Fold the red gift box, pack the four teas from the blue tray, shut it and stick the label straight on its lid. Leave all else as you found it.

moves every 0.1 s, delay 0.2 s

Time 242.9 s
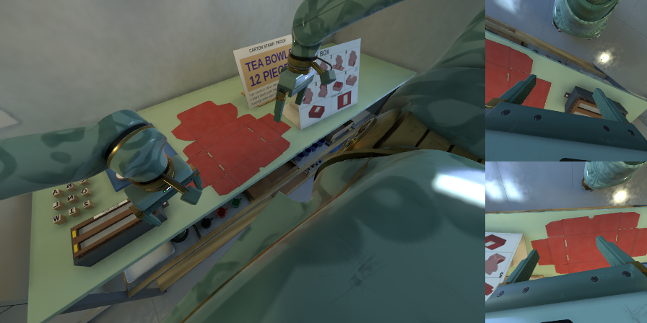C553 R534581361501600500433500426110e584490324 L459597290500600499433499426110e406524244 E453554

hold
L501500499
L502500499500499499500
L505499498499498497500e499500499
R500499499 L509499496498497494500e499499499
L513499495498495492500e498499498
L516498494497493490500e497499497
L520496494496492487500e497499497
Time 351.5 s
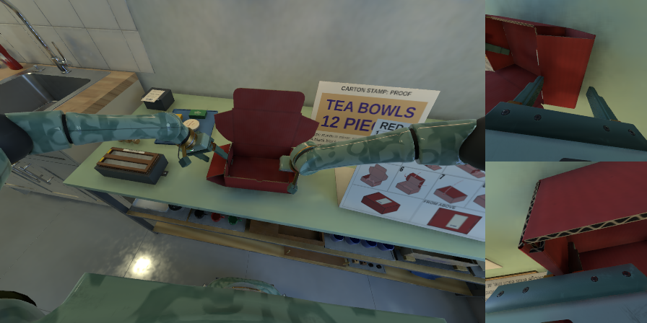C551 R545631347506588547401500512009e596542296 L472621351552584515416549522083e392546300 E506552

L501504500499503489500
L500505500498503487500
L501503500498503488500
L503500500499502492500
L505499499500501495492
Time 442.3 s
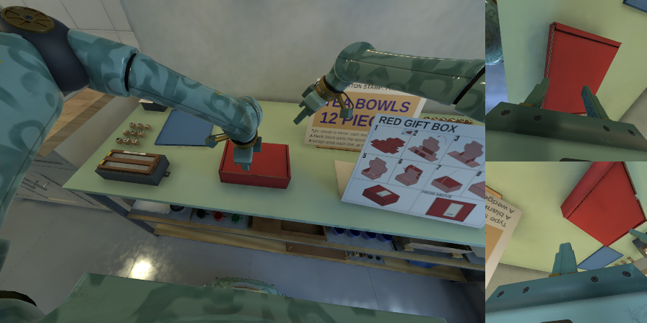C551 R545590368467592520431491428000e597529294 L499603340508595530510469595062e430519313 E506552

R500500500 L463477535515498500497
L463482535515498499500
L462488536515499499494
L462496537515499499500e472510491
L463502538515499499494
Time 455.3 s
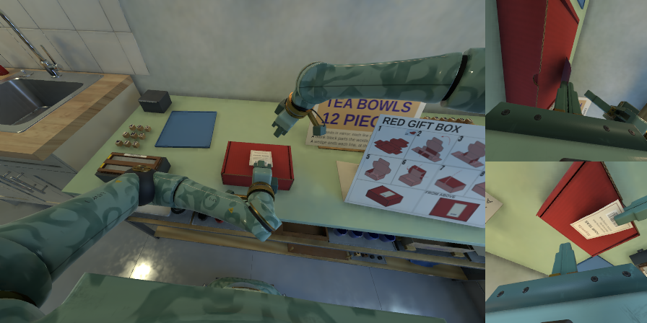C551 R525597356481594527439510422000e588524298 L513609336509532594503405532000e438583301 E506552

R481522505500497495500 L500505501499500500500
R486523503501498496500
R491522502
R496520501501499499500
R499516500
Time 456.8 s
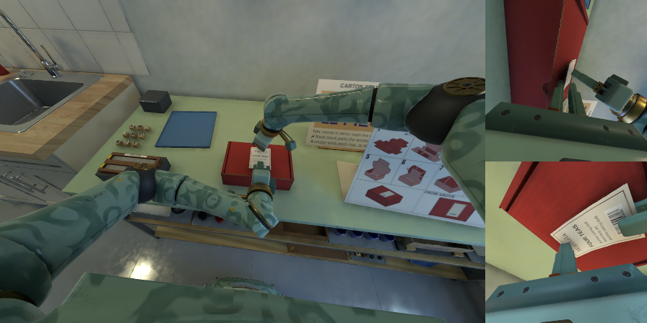C551 R515615360489595527445517418000e574535304 L513613337509534594504406534010e438583301 E506552

L498495487
L493494481499500500500
L484493481e486508494
R500502500 L473493484498500500500e476504495
R500499500 L463493488497500500500e465501495
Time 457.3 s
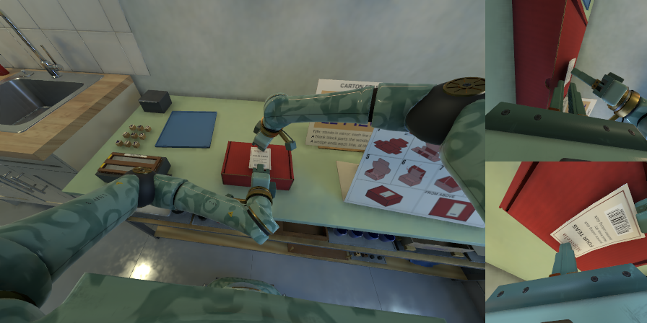C551 R515615360489595527445517418000e574535304 L512611333510535593504406534010e437585299 E506552

R500496497e500493500 L457492492495500501504e458496495
R499493493 L456490496494500501500e457489497
R499495489 L457486502492499501513e457481500
R499501487 L459484510489499502500e457472503
R499507489 L461482516487500502513
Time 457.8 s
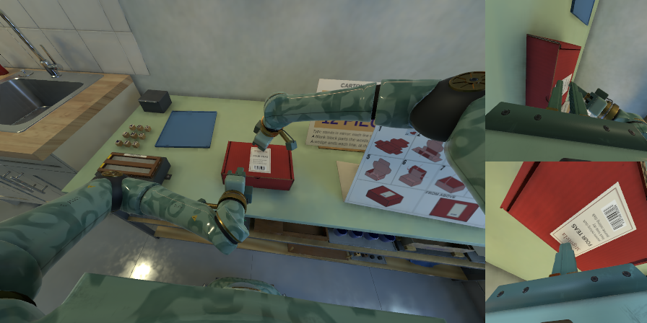C551 R515614358489596527445517418000e575533303 L494607326510541590505409541014e419584296 E506552

R499509494 L462481518486500502500
R499507498 L464482516486500502510
L468483514488500501500
L477488510491500501500
L489494506
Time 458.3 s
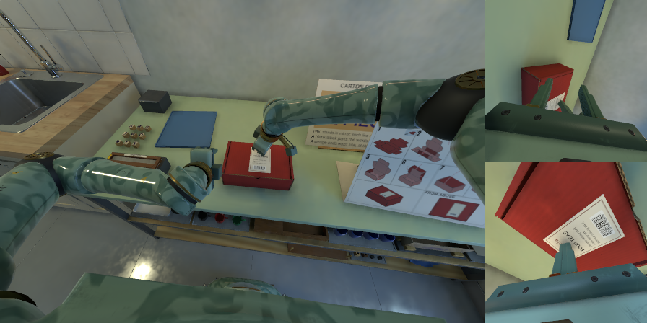C551 R515615355489595528445517418000e576532303 L472597334508563577507422562050e393563296 E506552

R500504499 L498499502
R500500499
R499497496 L500500500
R499493492
R499494488
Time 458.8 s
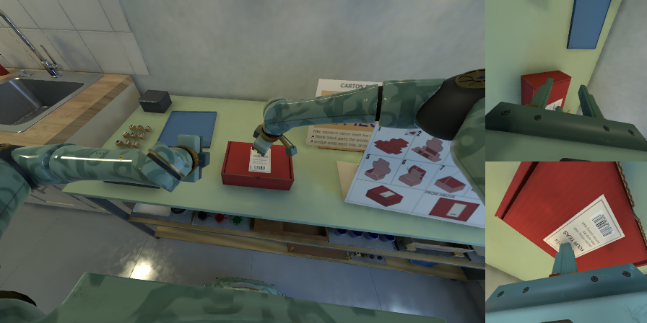C551 R515615354489595528445517418000e576532303 L467595336508567574507426567050e391561295 E506552

R498501485
R498507488
R499509494
R500507498
hold
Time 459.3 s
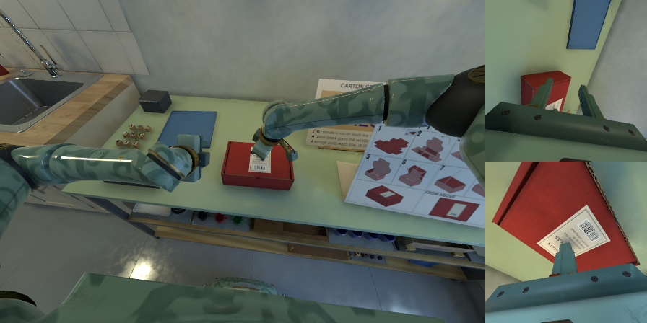C551 R514615349489595527445517418000e577530303 L467595336508567574507426567050e391561295 E506552

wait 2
R500504499
R500501499
R500497497
R500493493
R499494488
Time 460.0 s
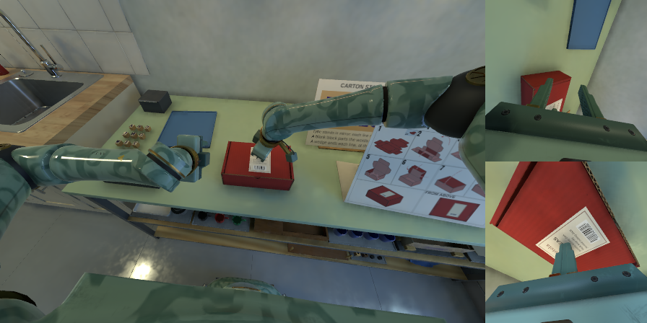C551 R514615349489595528445517418000e577530302 L467595336508567574507426567050e391561295 E506552

R498500485
R499507487
R499509493
R500508497
hold
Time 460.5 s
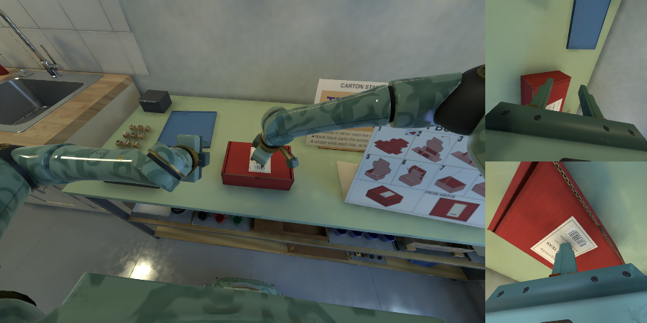C551 R514615343489595527445517418000e579529302 L467595336508567574507426567050e391561295 E506552

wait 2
R500504498
R500501499
R499498497
R499493493
R499494488
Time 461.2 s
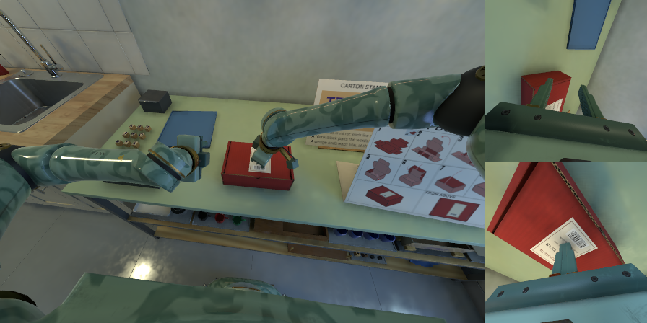C551 R514615343489595527445517418000e579529302 L467595336508567574507426567050e391561295 E506552

R498499485
R498507486e499498500
R499510492
R500508498
hold
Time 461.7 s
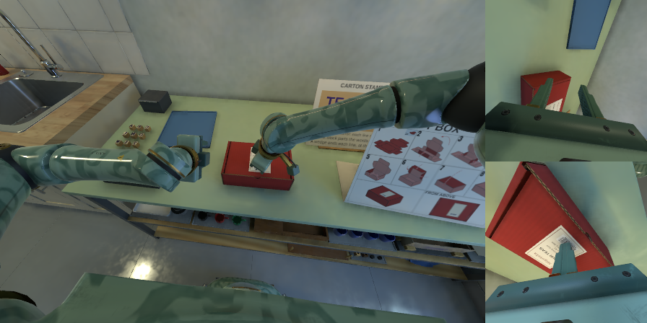C551 R513615337489595527445517418000e579527302 L467595336508567574507426567050e391561295 E506552

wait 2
R500504499
R500502499
R502495499499501500510
R505485498499502501507
R512474497498505503505
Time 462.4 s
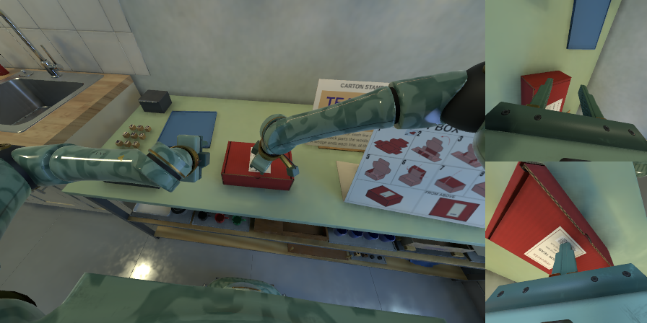C551 R513615337489596527445517418000e579527302 L467595336508567574507426567050e391561295 E506552

R522467496497508505500
R528464495497510506519
R530463495496511506500
R529463495496511506513
R529462495496511506500
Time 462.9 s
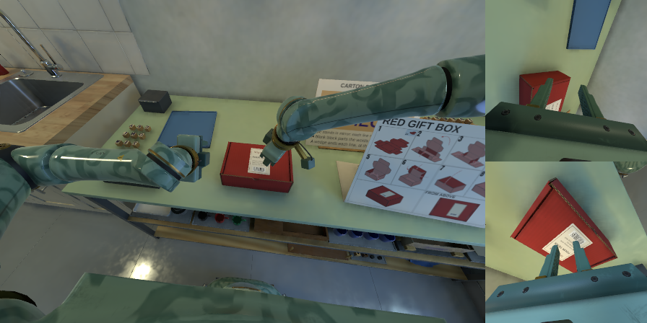C551 R521602336486596525436510424027e590519297 L467595336508567574507426567050e391561295 E506552

R523471496497509505500
R512485498
hold
R500499500
hold
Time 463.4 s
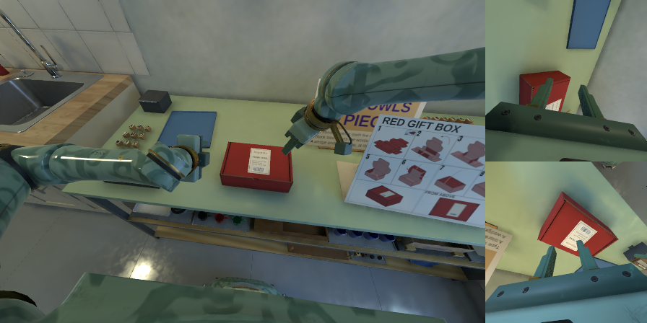C551 R533587334481595523424500435040e603512287 L467595336508567574507426567050e391561295 E506552

hold
hold
hold
hold
hold
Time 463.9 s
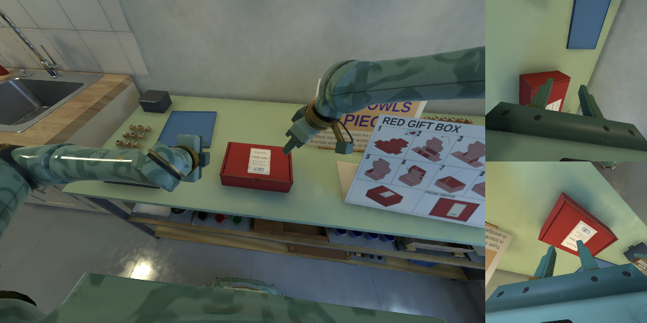C551 R533587334481595523424500435040e603512287 L467595336508567574507426567050e391561295 E506552

hold
hold
hold
hold
hold
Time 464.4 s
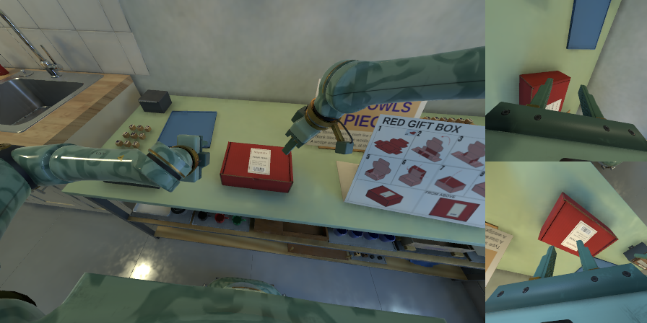C551 R533587334481595523424500435040e603512287 L467595336508567574507426567050e391561295 E506552

done
